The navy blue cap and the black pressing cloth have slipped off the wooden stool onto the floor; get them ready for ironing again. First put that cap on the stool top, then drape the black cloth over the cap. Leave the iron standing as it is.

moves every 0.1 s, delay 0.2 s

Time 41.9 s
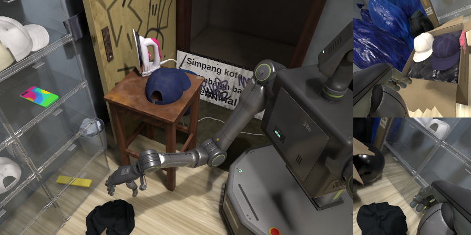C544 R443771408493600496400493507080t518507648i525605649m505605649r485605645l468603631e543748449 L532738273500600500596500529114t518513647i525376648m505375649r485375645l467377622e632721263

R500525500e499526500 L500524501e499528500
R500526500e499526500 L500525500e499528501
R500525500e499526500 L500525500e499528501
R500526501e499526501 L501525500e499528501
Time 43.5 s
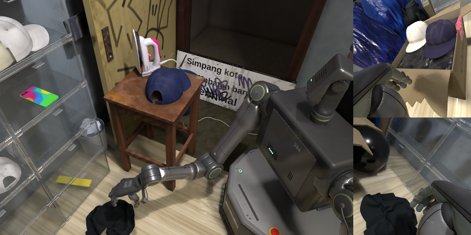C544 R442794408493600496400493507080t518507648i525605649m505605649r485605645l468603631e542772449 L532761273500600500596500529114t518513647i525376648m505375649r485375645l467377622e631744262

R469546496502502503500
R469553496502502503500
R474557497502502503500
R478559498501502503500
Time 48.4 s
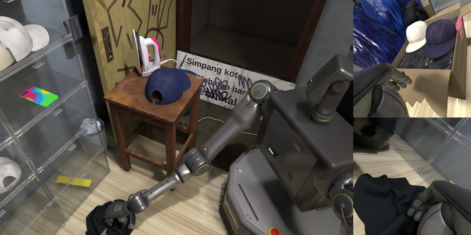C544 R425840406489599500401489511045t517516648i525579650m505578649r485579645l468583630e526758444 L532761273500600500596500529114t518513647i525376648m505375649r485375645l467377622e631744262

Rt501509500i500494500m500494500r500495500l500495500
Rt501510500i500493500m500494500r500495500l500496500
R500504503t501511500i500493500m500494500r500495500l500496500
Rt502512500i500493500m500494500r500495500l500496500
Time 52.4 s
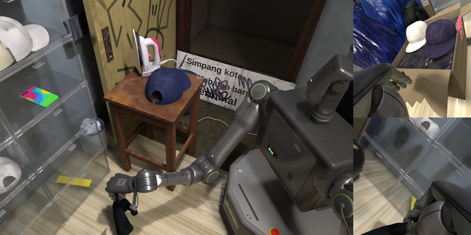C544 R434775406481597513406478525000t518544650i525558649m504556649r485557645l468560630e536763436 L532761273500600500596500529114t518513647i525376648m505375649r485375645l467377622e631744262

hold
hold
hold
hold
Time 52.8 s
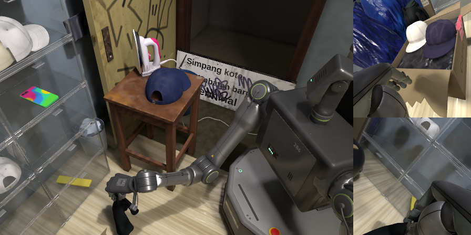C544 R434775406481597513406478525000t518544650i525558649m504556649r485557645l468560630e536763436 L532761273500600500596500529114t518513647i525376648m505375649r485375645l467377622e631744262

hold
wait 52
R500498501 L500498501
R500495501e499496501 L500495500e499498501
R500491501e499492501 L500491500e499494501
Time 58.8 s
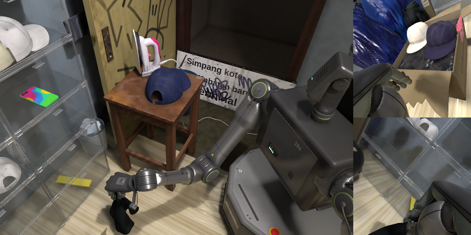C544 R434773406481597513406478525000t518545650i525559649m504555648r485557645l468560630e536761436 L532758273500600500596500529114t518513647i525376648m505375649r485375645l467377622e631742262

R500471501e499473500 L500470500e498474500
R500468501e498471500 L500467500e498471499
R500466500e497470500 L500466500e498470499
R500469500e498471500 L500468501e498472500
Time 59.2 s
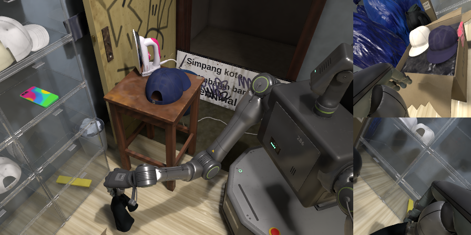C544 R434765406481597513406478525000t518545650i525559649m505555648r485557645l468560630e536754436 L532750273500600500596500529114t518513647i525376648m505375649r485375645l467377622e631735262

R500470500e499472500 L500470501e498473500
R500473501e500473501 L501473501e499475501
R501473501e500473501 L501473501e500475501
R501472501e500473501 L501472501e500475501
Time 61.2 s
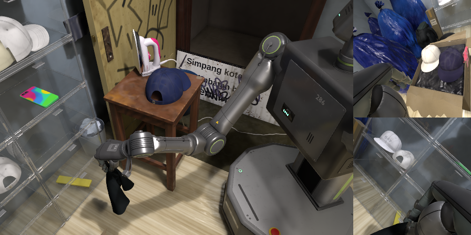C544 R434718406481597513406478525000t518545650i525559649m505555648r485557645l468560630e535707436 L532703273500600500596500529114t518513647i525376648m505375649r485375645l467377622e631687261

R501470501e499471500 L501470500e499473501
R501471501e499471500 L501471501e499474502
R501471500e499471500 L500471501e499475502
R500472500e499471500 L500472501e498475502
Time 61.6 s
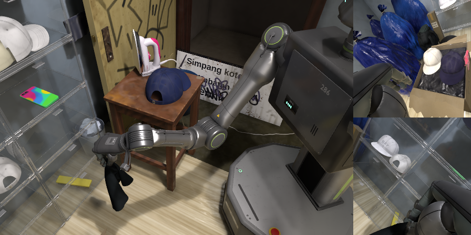C544 R434710406481597513406478525000t518545650i525559649m505555648r485557645l468560630e536700436 L532695273500600500596500529114t518513647i525376648m505375649r485375645l467377622e631680261

R500470500e498471500 L500470501e498474501
R500471501e498472500 L501471501e498474501
R501472501e499472500 L501471501e499475501
R501473501e499472501 L501472501e499475501
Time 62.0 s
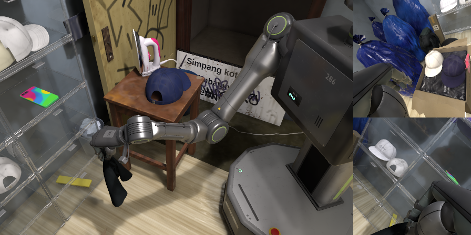C544 R434701406481597513406478525000t518545650i525559649m505555648r485557645l468560630e536690436 L531686273500600500596500529114t518513647i525376648m505375649r485375645l467377622e631671262

R501473501e499472500 L501472501e499475502
R500472501e499472500 L500472501e498475502
R500471501e499472500 L500471501e498475501
R500472501e498472500 L500472501e498475501
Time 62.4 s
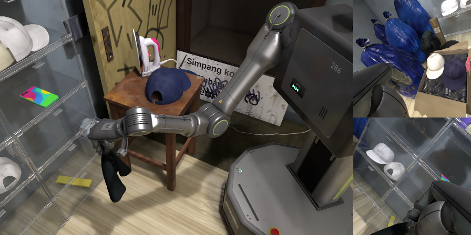C544 R434692406481597513406478525000t518545650i525559649m505555648r485557645l468560630e536682436 L532677273500600500596500529114t518513647i525376648m505375649r485375645l467377622e631662262

R501473501e499473500 L501473501e499475501
R501475501e500473500 L501475501e499477503
R501479501e501474501 L501478501e500480504
R501483501e500479501 L501483501e499484504
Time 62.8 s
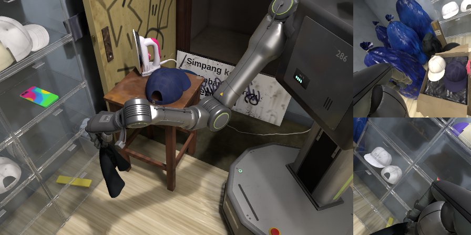C544 R434683406481597513406478525000t518545650i525559649m505555648r485557645l468560630e536673436 L531669273500600500596500529114t518513647i525376648m505375649r485375645l467377622e631654262

R501488501e500485500 L501488500e499490503
L500492500
R500495500
hold
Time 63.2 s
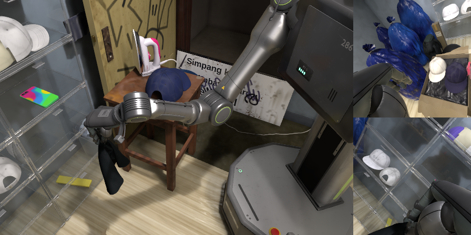C544 R434678406481597513406478525000t518545650i525559649m505555648r485557645l468560630e536666436 L532664273500600500596500529114t518513647i525376648m505375649r485375645l467377622e631648262

hold
L501498501
hold
hold
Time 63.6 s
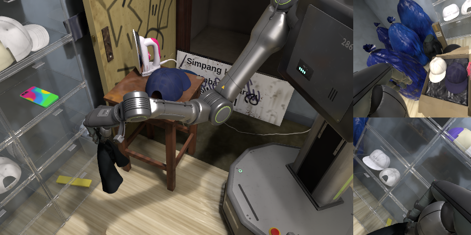C544 R434678406481597513406478525000t518545650i525559649m505555648r485557645l468560630e536665436 L531663272500600500596500529114t518513647i525376648m505375649r485375645l467377622e631647262

hold
hold
hold
hold
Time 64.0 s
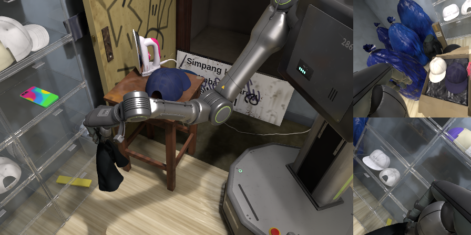C544 R434678406481597513406478525000t518545650i525559649m505555648r485557645l468560630e536665436 L531663272500600500596500529114t518513647i525376648m505375649r485375645l467377622e631647262

hold
hold
R498489505498496499500
R494477510497492498500
R490462518496488497500
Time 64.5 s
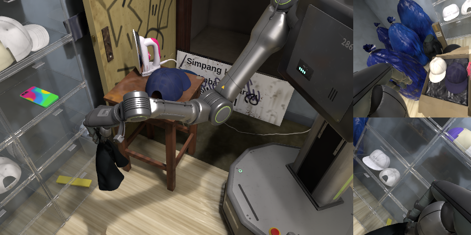C544 R434678406481597513406478525000t518545650i525559649m505555648r485557645l468560630e536665436 L531663272500600500596500529114t518513647i525376648m505375649r485375645l467377622e631647262

R489451524495484496500
R491444530495481495500
R494439534496479495500
R499439537497478495500
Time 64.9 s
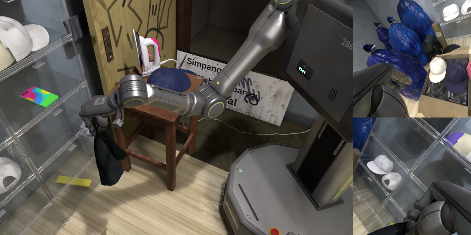C544 R432669410483598508403482515000t518545650i526559649m505555648r485557645l468560630e529663443 L531663273500600500596500529114t518513647i525376648m505375649r485375645l467377622e631647262

R504440540498478495500
R510443542499478495500
R515445544500478495500
R521449546501478495500
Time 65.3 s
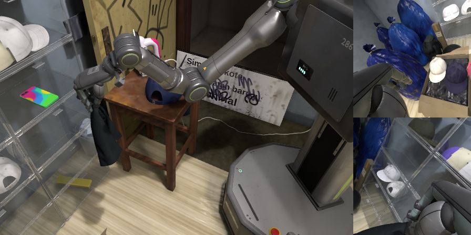C544 R430650421487599501401487492000t518545649i526559649m505555648r485557645l468560630e515656461 L531663272500600500596500529114t518513647i525376648m505375649r485375645l467377622e632646262

R525452548502478495500
R530456549503478496500
R533460549503478496500
R537465550503478497500
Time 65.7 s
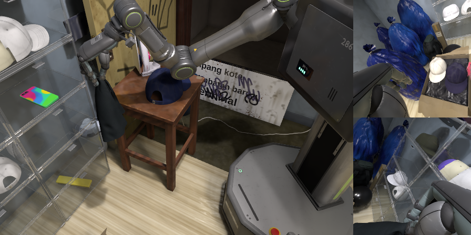C544 R436633435491600499406491468000t518545649i526559649m505555648r485557645l468560630e506645483 L531663273500600500596500529114t518513647i525376648m505375649r485375645l467377622e632646262

R540470550503478497500
R544475551502478497500
R546479550502479497500
R549483550501479497500
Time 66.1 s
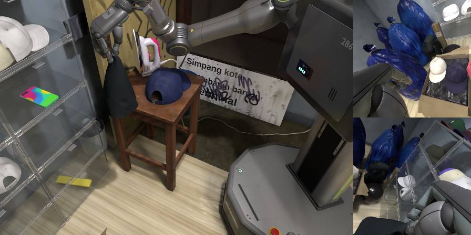C544 R447621451493600502416495445000t518545649i526559649m504555648r485557645l468560630e504633508 L531663273500600500596500529114t518513647i525376648m505375649r485375645l467377622e632646262

R550488549501479497500
R549493546500479496500
R547497542499481496500
R542501536499483496500
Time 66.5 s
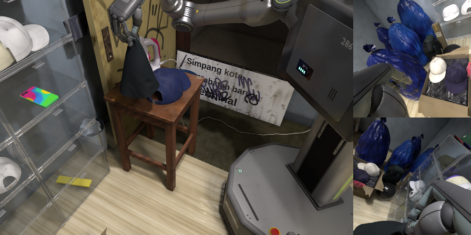C544 R462615467494600503432498427000t518545649i526559649m504556648r485557645l468560630e512621536 L531663273500600500596500529114t518513647i525376648m505375649r485375645l467377622e632646262

R536503531498486496500
R530504524498488496500
R524504519498491497500
R515503512499494498500
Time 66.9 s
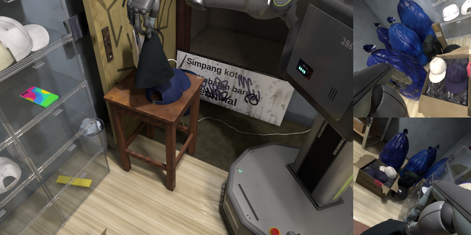C544 R476615479497600502448500414000t518545649i526559649m504556648r485557645l468560630e528608559 L532663273500600500596500529114t518513647i525376648m505375649r485375645l467377622e632647262

hold
hold
R501500501500500499500
hold
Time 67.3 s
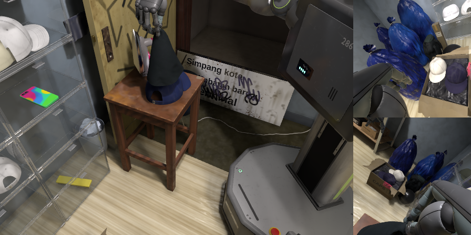C544 R482616484499600501456500410000t518545649i526559649m504556648r485557645l468560630e537601567 L531663273500600500596500529114t518513647i525376648m505375649r485375645l467377622e631647262

hold
hold
hold
L501499500
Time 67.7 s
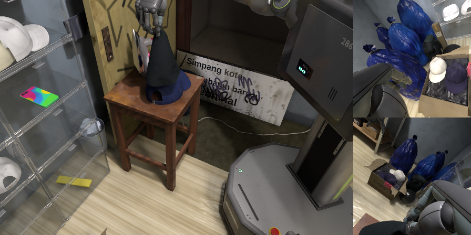C544 R482617484500600501456501410000t518545649i526559649m504556648r485557645l468560630e537601567 L531663273500600500596500529114t518513647i525376648m505375649r485375645l467377622e631647262

hold
hold
hold
hold
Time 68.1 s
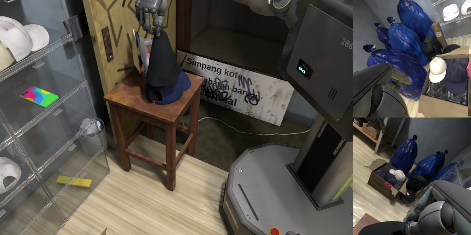C544 R482617484500600501456501410000t518545649i526559649m504556648r485557645l468560630e537601567 L531663273500600500596500529114t518513647i525376648m505375649r485375645l467377622e631647262

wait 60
R501500500
R502508500
R502518500
R502531501
R501541501
R501547501
R501550500
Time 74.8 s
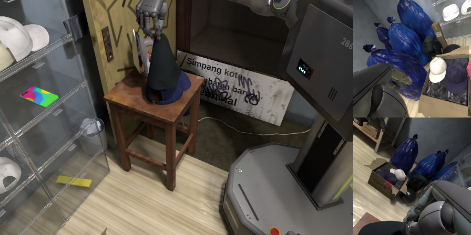C544 R482622484500600501456501410000t518545649i526559649m504556648r485557645l468560630e538604568 L531663273500600500596500529114t518513647i525376648m505375649r485375645l467377622e631647262

R502551500
R503551502
R507548510500500501500
R510544519
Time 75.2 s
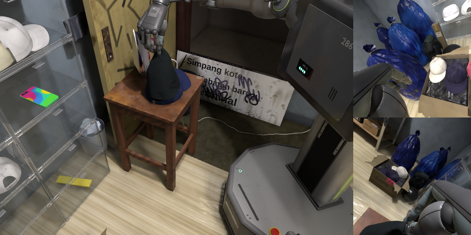C544 R482638484500600500456501410000t518545649i526559649m504556648r485557645l468560630e542616567 L531663273500600500596500529114t518513647i525376648m505375649r485375645l467377622e631647262

R515537528
R518532535
R519528539
R519526542
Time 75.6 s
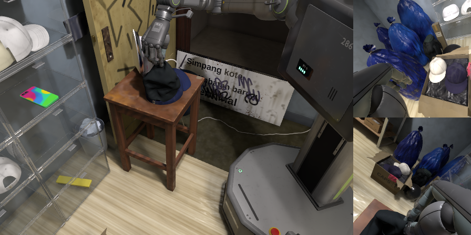C544 R485653489500600500456500410000t518545649i526559649m504556648r485557645l468560630e551622570 L531663273500600500596500529114t518513647i525376648m505375649r485375645l467377622e631647262

R518524542
R518523543
R517522542
R516521540500500499500
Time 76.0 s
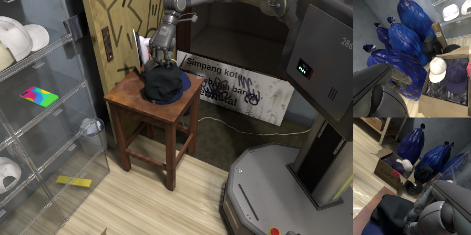C544 R490662502499600500456500410000t518545649i526559649m504556648r485557645l468560630e565609580 L531663273500600500596500529114t518513647i525376648m505375649r485375645l467377622e631647262

R514518533
R511513525
R507507515500500500500
hold
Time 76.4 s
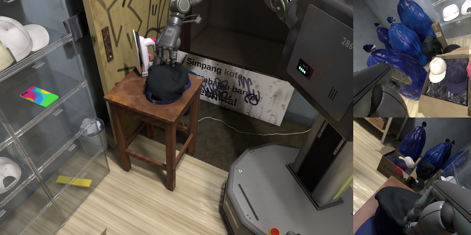C544 R495670515500600500456500410000t518545649i526559649m504556648r485557645l468560630e573596584 L531663273500600500596500529114t518513647i525376648m505375649r485375645l467377622e631647262

hold
hold
hold
hold
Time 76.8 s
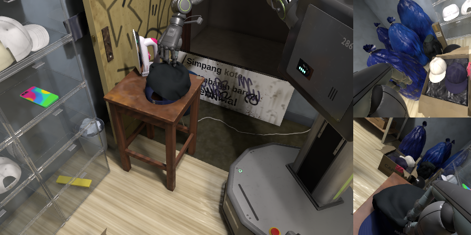C544 R497672519500600500456500410000t518545649i526559649m504556648r485557645l468560630e574592584 L531663273500600500596500529114t518513647i525376648m505375649r485375645l467377622e631647262

hold
R502499499
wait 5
Rt505542479m501491495
Rt503530486i498489495m501499498r499506501l499505501
Rt501505495i499506499m500513500r500512500l498515501
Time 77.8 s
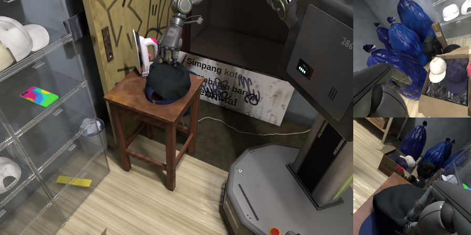C544 R497672519500600500456500410000t518545649i526559649m504556648r485557645l468560630e574592584 L531663273500600500596500529114t518513647i525376648m505375649r485375645l467377622e631647262

Rt500487499i499517501m501521501r500520500l499518500
Rt500483500i500520499m501516500r501514500l500516500
Rt500482502i500517500m501515501r500510500l501510499
Rt500493500i500507499m500507500r500506500l501506500
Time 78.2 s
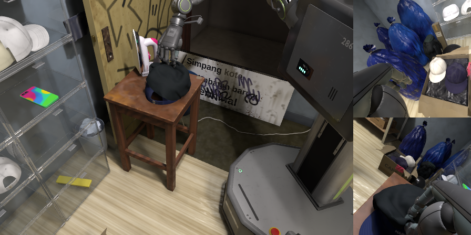C544 R497672519500600500456500410002t518547646i525566649m504567648r485569645l466573631e574592584 L531663273500600500596500529114t518513647i525376648m505375649r485375645l467377622e631647262

Ri500501500m500504501
R501497500l500501500
R501491500t500497500i500503500m500504500r500504500l500503500
R500484499t500493500i500506500m500507500r500507500l500507500
